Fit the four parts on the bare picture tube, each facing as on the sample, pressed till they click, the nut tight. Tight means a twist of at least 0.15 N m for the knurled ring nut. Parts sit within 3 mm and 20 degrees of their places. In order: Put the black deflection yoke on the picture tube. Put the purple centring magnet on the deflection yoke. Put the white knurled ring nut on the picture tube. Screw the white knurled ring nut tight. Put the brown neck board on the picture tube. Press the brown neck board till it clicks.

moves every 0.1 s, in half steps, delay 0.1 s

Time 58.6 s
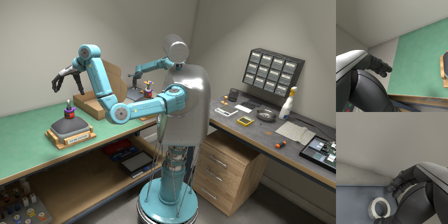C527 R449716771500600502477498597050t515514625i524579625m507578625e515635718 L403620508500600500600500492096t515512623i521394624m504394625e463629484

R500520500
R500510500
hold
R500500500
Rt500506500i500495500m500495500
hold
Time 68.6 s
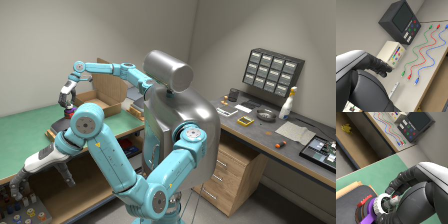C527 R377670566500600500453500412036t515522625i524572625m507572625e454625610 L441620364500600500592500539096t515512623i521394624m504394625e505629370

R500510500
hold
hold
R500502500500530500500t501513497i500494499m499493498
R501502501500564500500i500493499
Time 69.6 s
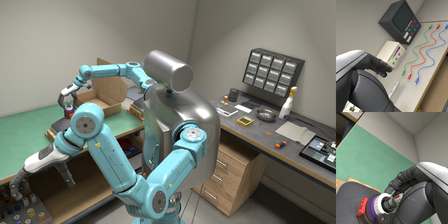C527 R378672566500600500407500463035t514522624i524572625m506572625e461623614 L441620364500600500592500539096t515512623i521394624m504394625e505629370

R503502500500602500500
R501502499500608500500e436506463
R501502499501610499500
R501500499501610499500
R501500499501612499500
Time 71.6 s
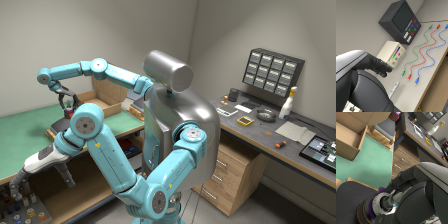C527 R378672565500600501587499549041t516519625i525575626m506574625e423610565 L441620364500600500592500539096t515512623i521394624m504394625e505629370

R501500501499386501500t500498500e531476569
R503500500500380500500i499500500e538492582
R501500499500380500500e542508587
R500500500500382500500t499500500e550524593
R500502500500382500500e558544599
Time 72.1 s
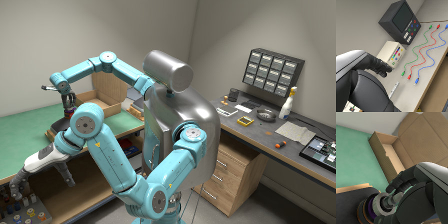C527 R378672565500600500503500600045t516517625i524577626m506576625e432605584 L441620364500600500592500538096t515512623i521394624m504394625e505629370

R500500500499382501500
R501498504499382501500
R500500503500380500500
R499502501500382500500
R499502501500390500500
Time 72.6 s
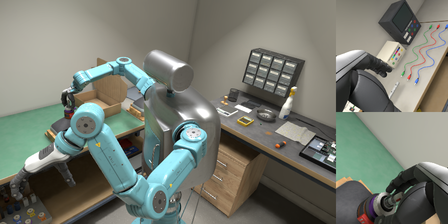C527 R378672565500600500407500537045t515517625i524577626m506576625e454620611 L441620364500600500592500539096t515512623i521394624m504394625e505629370

R500500503500398500500
R499500501499404499500
R499502501497408500500
R499500501499412501500t500504500i500496500m500497500
R499500501501414501500t500506500i500495500m500495500
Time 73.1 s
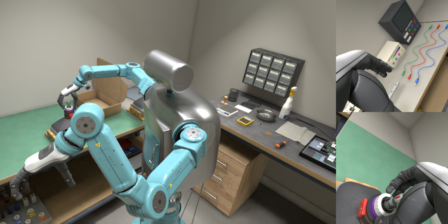C527 R378672565501600500410500457045t515517625i524577626m506576625e461624614 L441620364500600500592500539096t515512623i521394624m504394625e505629370

R499500499500430500500i500495500
R500500497500490500500t500505500i500500499m501501500
R501500499500550500500t500503499i500498499m500499499
R503500500500580500500t501509498i500496499m500497499
R501502499500588500500t502512497i499493499m500493498
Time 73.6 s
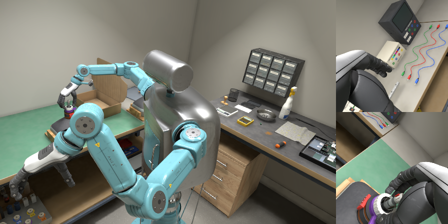C527 R378672566501600500420500441037t514522625i524574625m506574625e460624614 L441620364500600500592500539096t515512623i521394624m504394625e505629370

R501502499500592500500t502512497i499492499m500492498
R503500500500596500500
R501500499500600500500
R501500499501608499500t502511498
R501500499501616499500e422456442 Le500502500
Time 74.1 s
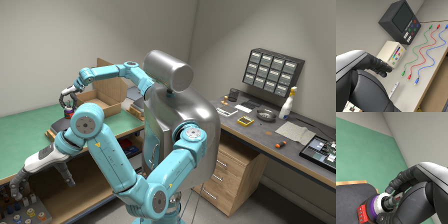C527 R378672566500600499403500524035t515523624i524573625m506573625e453621610 L441620364500600500592500539096t515512623i521394624m504394625e505629370

R501500499503620500500
R501500499503622500500
R501502499501622499500e423466411 Le500500500
R501500499501620499500
R501500499501620499500
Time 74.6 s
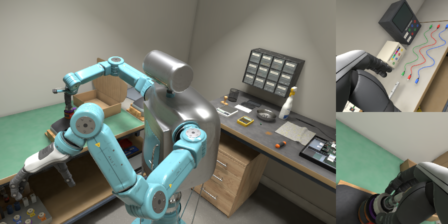C527 R378672565499600499468500595035t516522624i524573625m506572625e437613594 L441620364500600500592500539096t515512623i521394624m504394625e505629370

R500500497500620497500e455504422
R501500499500620497500e463502425
R501500499501612499500t500510498i499495499m500496499e472500431
R500500497501584499500t499503500i500498500m500499500
R500500500500556500500t499500500i500501500m500501500e489498464
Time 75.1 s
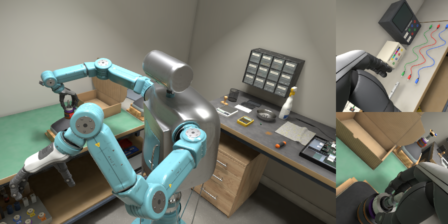C527 R378672565500600500575500566035t517522624i524573625m506572625e424613570 L441620364500600500592500539096t515512623i521394624m504394625e505629370

R500500500500542500500t499499500i500501500m500502500
R500500500500538500500t500499500i500502500m500503500e493490469
R500502500500526500500t500498500i500503500m500503500e497484473
R499498501i500502500
hold
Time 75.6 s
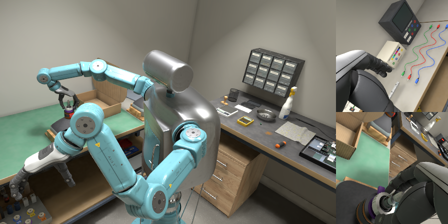C527 R378672565501600500593499538041t516519625i525575625m506575625e422611564 L441620364500600500592500539096t515512623i521394624m504394625e505629370

Rt500498500
Ri499500500m500501500
R501500501500476500500t499499500
R501500501501442501500
R501500501500412500500e522468545
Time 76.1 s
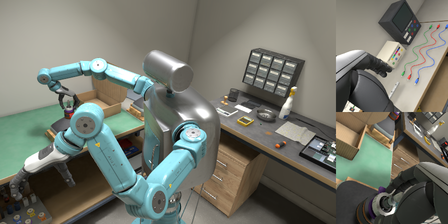C527 R378672565500600500587499549044t516517625i524576625m506576625e423610564 L441620364500600500592500539096t515512623i521394624m504394625e505629370

R501500501500392500500
R500500500499382501500e534484575
R501500499499380501500e540502588
R501500499500382500500e546518591
R500500500500382500500e553530593
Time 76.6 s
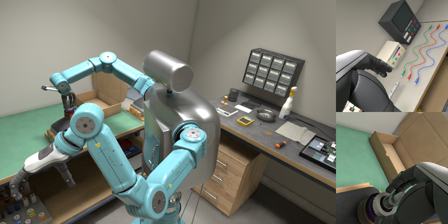C527 R378672565500600500492500600044t515517625i524576625m506576625e433606586 L441619364500600500592500539096t515512623i521394624m504394625e505629370

R500502500500382500500e563550597
R501498501499380501500
R501500504500380500500
R499500501500382500500
R499502501500388500500
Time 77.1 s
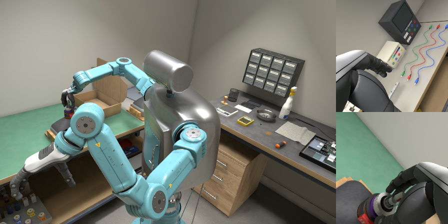C527 R378672565500600500412500547044t515517625i524576625m506576625e448616606 L441620364500600500592500538096t515512623i521394624m504394625e505629370

R499500501499394501500
R500500503497400500500
R499502501499406499500
R497502500500410500500t500501500
R497500500500412500500t500506500i500495500m500496500
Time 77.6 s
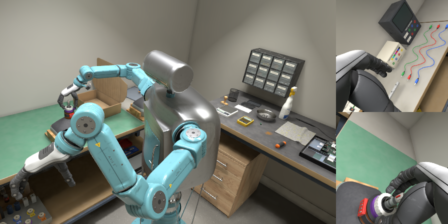C527 R378672566501600500414501450044t515517625i524576625m506576625e460625614 L441620364500600500592500539096t515512623i521394624m504394625e505629370

R499498501499414501500
R500500500499458501500t500505500i500495500m500496500
R500502500500526500500t500501500i500499500m500501500
R503502500501570499500t500506499i500498500m500499500
R503502500500586500500t501511498i499496499m500496499
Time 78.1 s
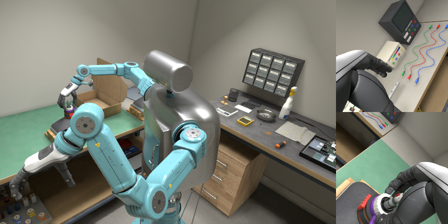C527 R378672566501600500419500441038t515521625i524573626m506575625e460624614 L441620364500600500592500539096t515512623i521394624m504394625e505629370

R500502500500590500500t501513497i499493498m500493498
R500502500500594500500
R500500500500598500500t501512497i499492498m500492498
R500500500500604500500i499492499e450470473
R500500500500612500500e431454452 Le504498499
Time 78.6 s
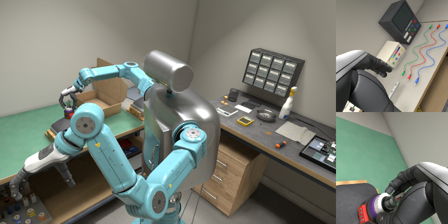C527 R378672565500600499403500525035t516523624i524573625m507574625e455622611 L441620364500600500592500539096t515512623i521394624m504394625e505629370

R501500499500618500500
R501500501501622499500
R501500499501622499500e423464413
R503500500501620499500
R503500500501620499500
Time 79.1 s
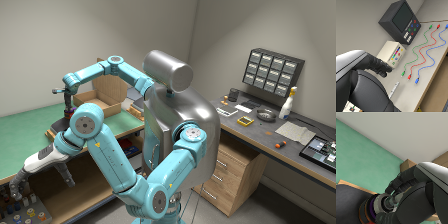C527 R378672565499600500478500598035t517522624i524572625m507573625e435612591 L441620364500600500592500539096t515512623i521394624m504394625e505629370

R501500499501620499500
R501500499500620500500e458506425
R501500499500620500500e469500428
R501500499500602500500t499507499i499497499m500497499e477500440
R501500499499570499500t500501500i500501500m500501500e489500459
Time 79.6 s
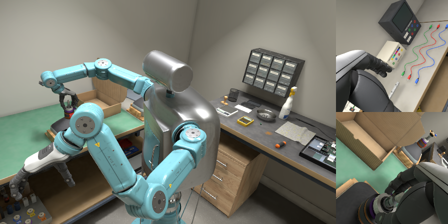C527 R377672565500600501575499566035t517522624i524572625m507572625e424613571 L440620364500600500592500538096t515512623i521394624m504394625e505629370

R501500499497548500500t500499500e488500470
R501502499499540501500t500499500i500502500m500502500e491492473
R500500500t500499500i500502500m500503500e494480476
R499498501500478500500t500499500i500503500e506474497
R501498501500432500500t500499500i500502500
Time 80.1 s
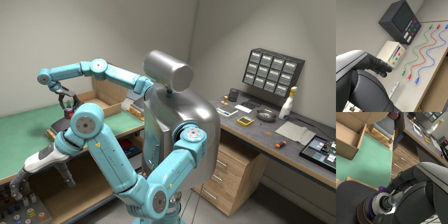C527 R378672565500600501590500545041t517519624i524575625m507575625e423611565 L441620364500600500592500539096t515512623i521394624m504394625e505629370

R501500501499402501500e525468553
R501500501499386501500t500499500
R500500500500382500500e537492578
R501500499500382500500t499499500e542508587
R500500500499382501500e547528592
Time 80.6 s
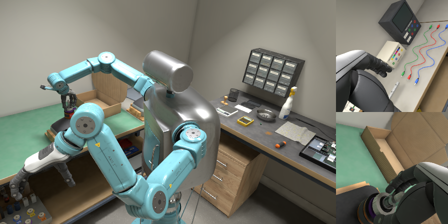C527 R378672565500600500504500600043t517518624i524576625m507576625e432605584 L441620364500600500592500538096t515512623i521394624m504394625e505629370

R501500501500380500500t498499500e558544599
R501502501500380500500i499500500
R500500503500382500500
R499500501500382500500
R499500501499382501500
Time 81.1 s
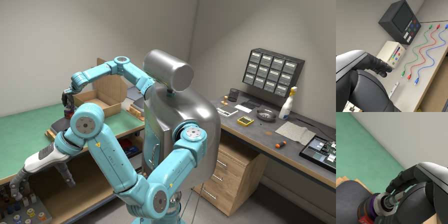C527 R378672565500600500412500548044t515517624i524576625m507576625e450617607 L441620364500600500592500539096t515512623i521394624m504394625e505629370

R499500501499390501500
R500500503500398500500
R499502501499404499500
R499500501497408500500
R499500501499410501500t500504500i500497500m500497500
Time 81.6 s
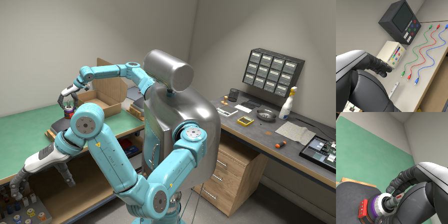C527 R378672566501600500407501464044t515517624i523576625m507576625e461624614 L441620364500600500592500539096t515512623i521394624m504394625e505629370

R499500501501414501500t500505500i500495500m500496500
R499500499501430501500t500505500m500496500
R500500497500490500500t500505500i500501500m500501500
R501500499500552500500t500503500i500499500m499500500
R503500500500582500500t501508498i500497499m500498499
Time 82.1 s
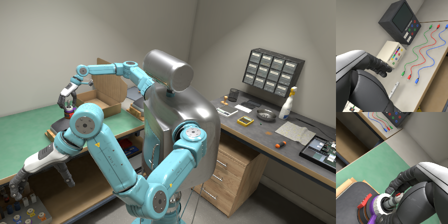C527 R377672566500600500429500429038t514521625i524574625m507574625e457622612 L441620364500600500592500539096t515512623i521394624m504394625e505629370

R501500499500588500500t502512498i500493499m500493499
R501502499500590500500t502512497i499492498
R501500499500596500500i499492499m500493499
R501500499500600500500t502512498
R501500499500608500500
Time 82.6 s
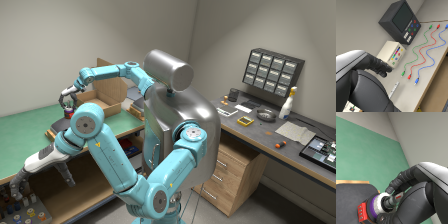C527 R378672566500600500401500515035t515523624i524573625m507573625e457622612 L441620364500600500592500539096t515512623i521394624m504394625e505629370

R501500499500616500500e423458443 Le499500499
R500502497501620499500
R501500499503622497500
R501502499503622497500e426468411
R501502499501620499500
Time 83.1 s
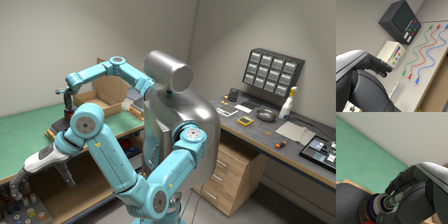C527 R378672565499600499468500595035t515522624i524573625m507572625e436613593 L441620364500600500592500539096t515512623i521394624m504394625e505629369

R501500499501620499500
R500500497501620499500e454504420
R500500497501620499500e462504423
R501500499500614500500t501510498i499495499m499496499e467506432
R500500500500586500500t500503500i500498500m500499500e481502450
